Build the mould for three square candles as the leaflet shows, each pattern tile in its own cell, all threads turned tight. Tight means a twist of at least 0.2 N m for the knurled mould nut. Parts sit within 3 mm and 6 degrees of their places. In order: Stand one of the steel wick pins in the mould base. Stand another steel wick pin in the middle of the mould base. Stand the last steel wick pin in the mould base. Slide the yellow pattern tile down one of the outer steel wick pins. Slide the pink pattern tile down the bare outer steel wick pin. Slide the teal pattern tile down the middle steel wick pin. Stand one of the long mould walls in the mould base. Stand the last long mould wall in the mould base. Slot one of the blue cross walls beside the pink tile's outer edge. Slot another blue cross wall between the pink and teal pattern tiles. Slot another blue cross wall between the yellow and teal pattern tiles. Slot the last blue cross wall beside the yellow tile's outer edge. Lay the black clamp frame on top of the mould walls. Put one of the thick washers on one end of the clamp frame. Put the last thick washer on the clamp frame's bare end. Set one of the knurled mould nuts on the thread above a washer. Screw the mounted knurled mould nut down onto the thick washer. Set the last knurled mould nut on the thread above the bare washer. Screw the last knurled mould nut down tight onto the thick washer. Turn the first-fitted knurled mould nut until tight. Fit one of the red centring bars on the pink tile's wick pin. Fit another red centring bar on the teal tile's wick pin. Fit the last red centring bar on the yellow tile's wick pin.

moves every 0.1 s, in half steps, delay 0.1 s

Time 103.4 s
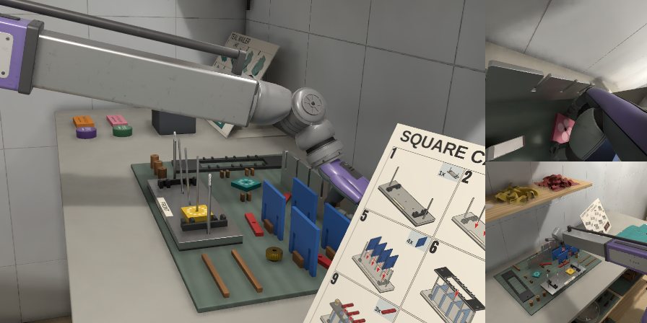C518 R552600458495600491588500452027t515513622i515574623m506536585r492531578l482532570e505544466

Rm500498496r500499496
Rt501515497i502486498m500498496r500499496l502499496
Rm501498496r500499496l501499496
Rt500514498m501499496r500499496l501499496
Rm500499496r500499496l501499496
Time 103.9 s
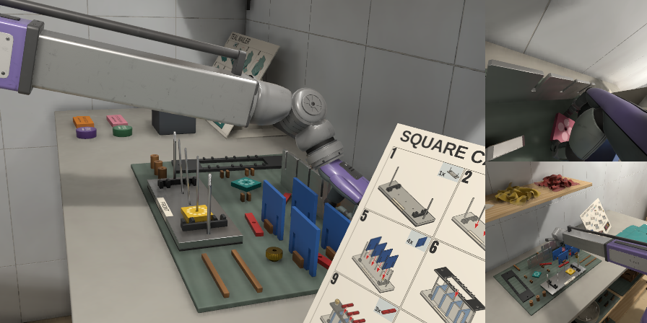C518 R552600458495599491588500452024t515515622i515573623m507533580r492530573l483530563e505544466

Rm500499496r500499496
R500496498m500499496r500499496l501500498
R499490498m500499496r500499496l500501498
R499474498
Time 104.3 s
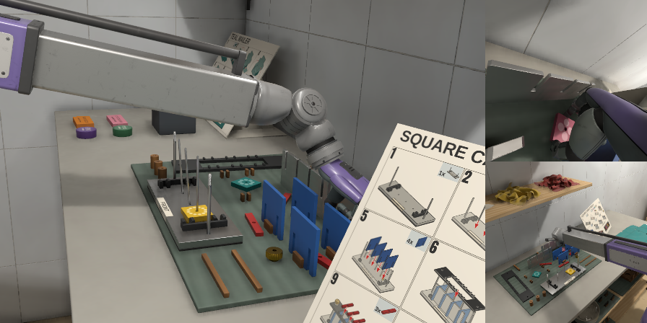C518 R553600458495599491588500452023t515514622i515573623m507532575r492528569l484530560e505544466

R498454500m500500497r500500496l500501499
R498434500
R499422498
R497414489500500498500t501514498m500501498r500500497l500500499
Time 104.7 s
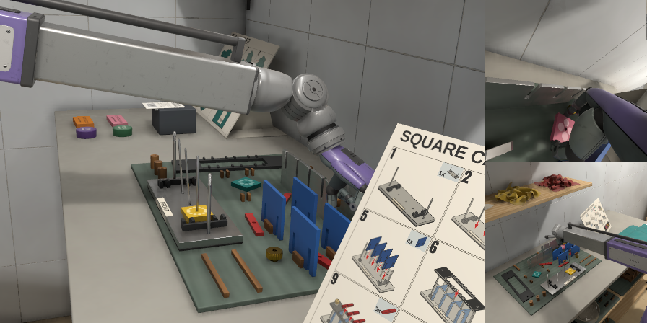C518 R552588458495600491588500452023t515514622i515573623m507532572r492528566l483531557e504534466

R493414480501500494500
R483418463502500490500
R475424446503500486500
R466434431503500486500
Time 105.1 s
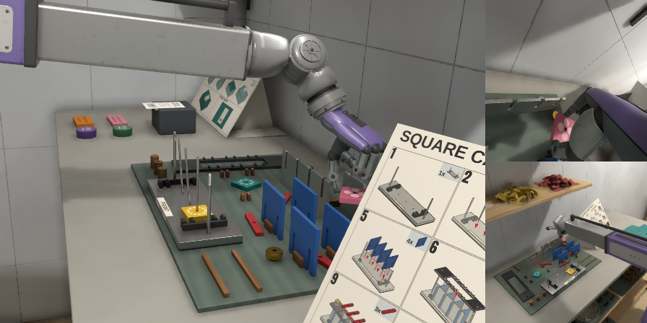C518 R550572451502600493588495452024t515514622i515573623m507533570r492528564l483531556e498521459

R459440426501500488500
R452446422501500490500
R448446421500500492500
R446450422
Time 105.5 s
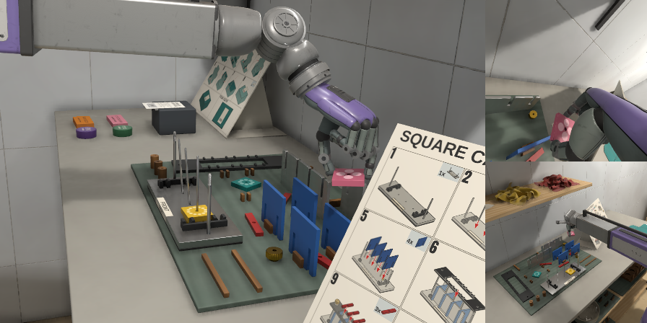C518 R543562438509599494587490452024t515514622i515573623m507533570r492528564l483531556e486513445

R443458425498500500500
R440478429
R441506433498502501500
R441538439497502503500
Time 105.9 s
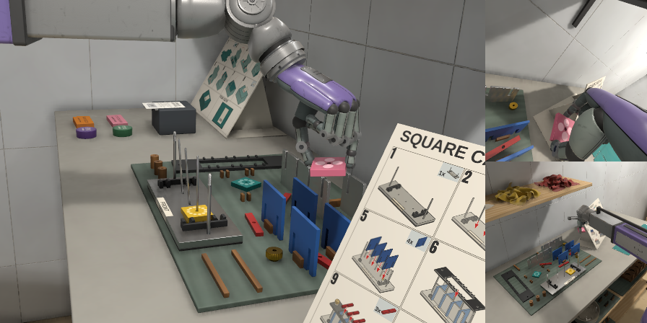C518 R530556422510599493587488452024t515514622i515573623m507533570r492528564l483531556e474509433

R443560442497500505500
R444572446499500506500
R443576448498500508500
R441578450498500508500
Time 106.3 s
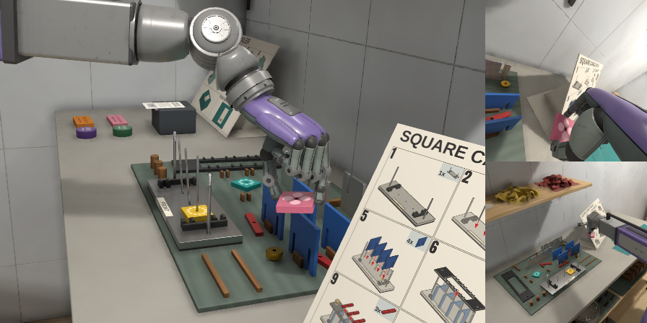C518 R518570411506599492588491452024t515514622i515573623m507533570r492528564l483531556e464520424

R441576450498500510500
R440576454499502510500
R441576456499502510500
R447570464499500510500
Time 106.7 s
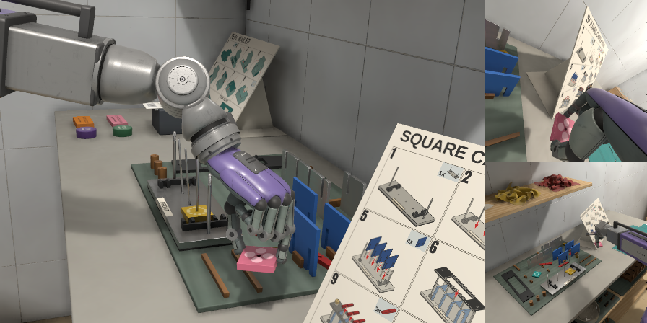C518 R508584402500600491588495452024t515514622i515573623m507533570r492528564l483531556e456532417

R457560473500500508500
R473542483500500506500
R488526491
R495512497
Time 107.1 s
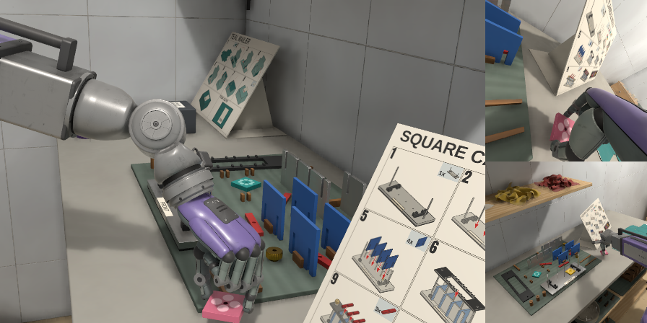C518 R500595397496600491588500452024t515514622i515573623m507533570r492528564l483531556e452539413

hold
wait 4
R500498500
R500498502
hold
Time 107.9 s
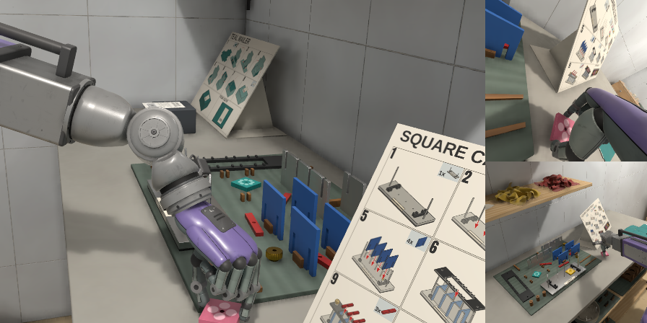C518 R500596397495599491588500452024t515514622i515573623m507533570r492528564l483531556e452539413

hold
hold
R500504500
R500510500500498498500
R500518500501494496500
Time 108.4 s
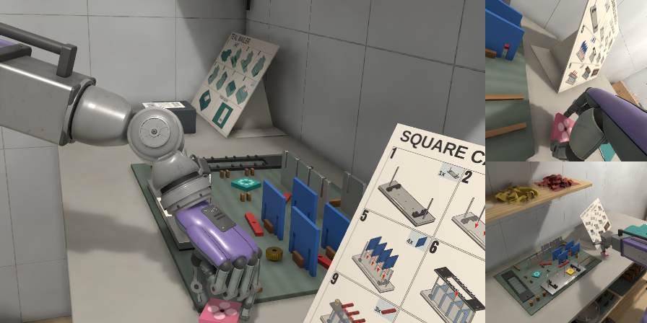C518 R500597397495599491588500452024t515514622i515573623m507533570r492528564l483531556e452540413

R498522500501494494500
R498522500501496496500
R498516500500498498500
R500510500
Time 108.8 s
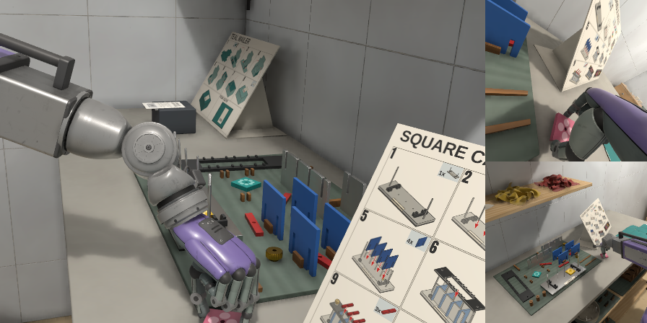C518 R500602397498600492590498456024t515514622i515573623m507533570r492528564l483531556e450544412

R500506500
hold
hold
Rt501507499i501493499
Rt500499500i500499500r500501500
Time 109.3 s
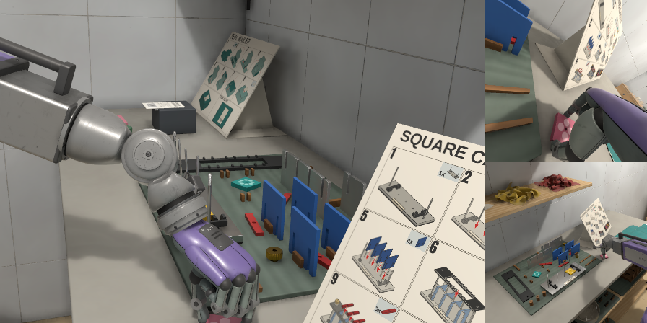C518 R500602397498600492590498456024t515514622i516574623m507533570r492528564l483531556e451545412

Ri500501500r500501500
Rr500499500
Rt500498500i501500500r500499500
Ri500501500
Rt500494500i500504500m500500501l500500501
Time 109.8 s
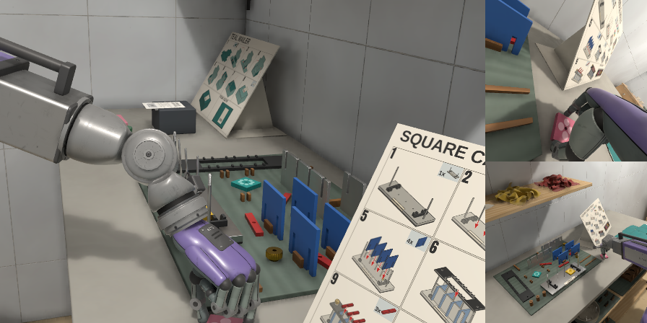C518 R500602397498600492590498456026t515513622i516576623m507533570r493528565l483531556e451545412

Rt500492500i499510500m500501508r500500503l500500505
Rt500491500i499508500m500502509r499502507l500499507
Rm500502509r499502507l499501507
R498498500i500501500m499502508r499501506l500501505
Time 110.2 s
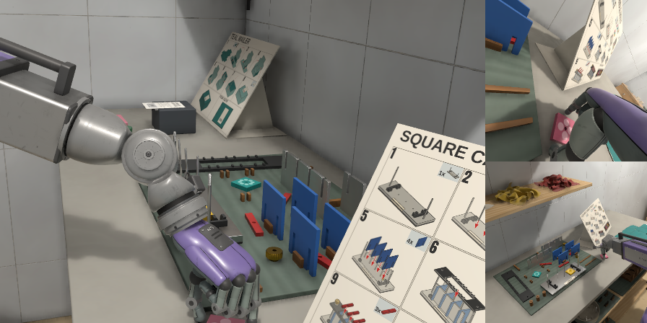C518 R500602397498600492590498456038t515506622i515585623m507534578r492529570l483530561e451545412

R498492500m499502507r500501503l500501503
R500478500t500501500m500501503r500501503l500501502
R500462500t500504500m500501503r500501503l500501502
R500456500t500505500r499501504l500501506
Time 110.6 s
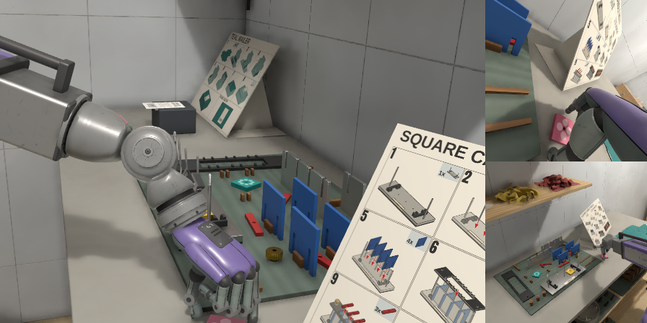C518 R500598397498600492590498456040t515506622i515585623m506536585r492530575l482532566e450541412

R498458500t500504500l500501505
R498472500t500503500
R500486500m500500501
R500496500
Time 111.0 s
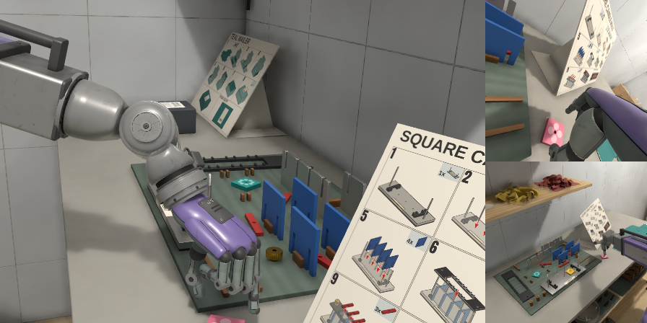C518 R500593397499600492590498456036t515510622i515585623m506536586r491531579l482532570e450536412

hold
hold
R499498498502498499500
R499498498507496498500
R497496495514492495500
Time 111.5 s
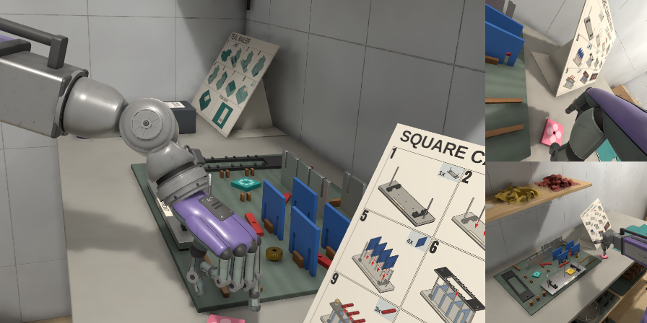C518 R500592397499600493590498456035t515510622i515585623m506536587r491531579l482532570e449536411

R498496493520490495500
R498496491526488494500
R499494489529486491500
R497494489530484489500
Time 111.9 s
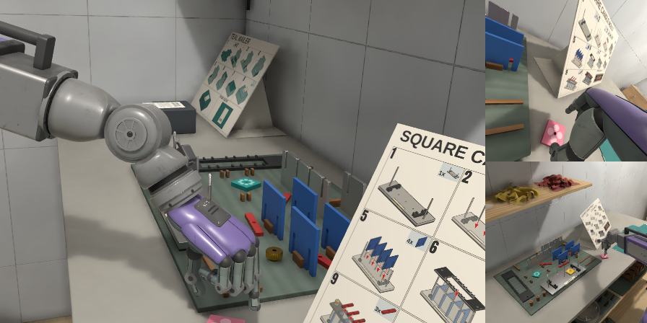C518 R500592396503599510593500464035t515510622i515585623m506536587r491531579l482532570e447536402

R497494489530484489500
R498496491531486491500
R498498491529486491500
R500502492524488494500
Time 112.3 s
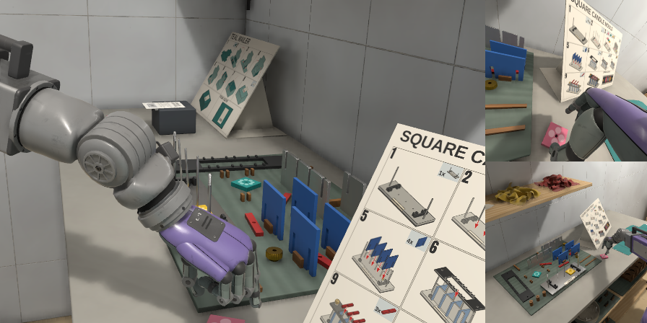C518 R500591395507596528596501473035t515510622i515585623m506536587r491531579l482532570e445538391

R500506494518492494500
R499508496511494497500
R499508498507498498500
hold
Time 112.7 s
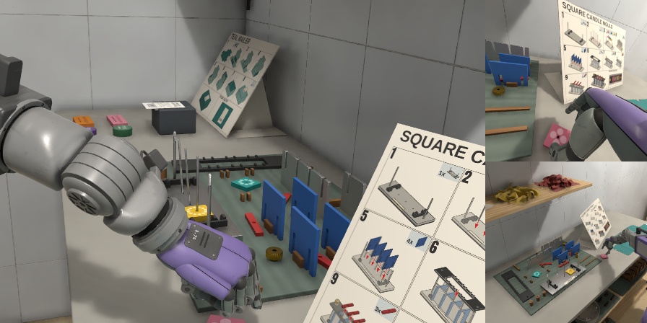C518 R500592395509592539598500479035t515510622i515585623m506536587r491531579l482532570e445541385

hold
hold
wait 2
R498508501
R497518503
